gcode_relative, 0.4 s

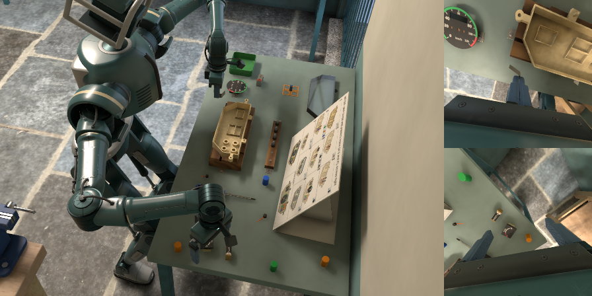R 438 -453 144, 0 1 -100, -49 -87 -1, 110. L 308 205 99, 1 -1 -100, 9 -100 2, 0. Base. Camera 579 -1102 1256, -12 66 -74, 98 21 3

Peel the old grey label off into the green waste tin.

T2 G91 G1 X6.5 Y87.8 Z0.4 A0.5 B0.2 C5.4 S0.3
